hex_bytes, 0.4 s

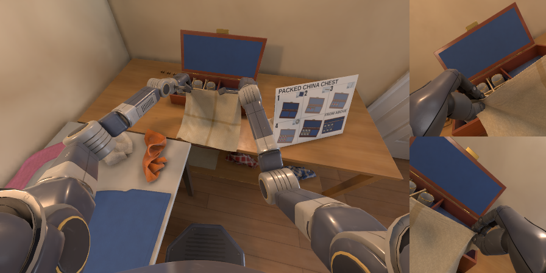R 179 517 618, 8 91 40, 18 -41 89, 0, tips 17 49 121, 27 53 125, 7 50 124, -10 43 56, -22 41 51. L -78 532 670, 28 90 33, -24 40 -88, 0, tips 15 -41 124, 26 -47 125, 6 -45 124, -10 -43 56, -22 -42 51. Base. Head 3 55. Camera 1481, 0 82 58, 100 0 0

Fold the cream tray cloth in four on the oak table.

7F87F28238207F87FDFEB800800800800800800800800800800800800800800800806816816800800800FEB800800800800800800800800800800800800800800800800800800800800
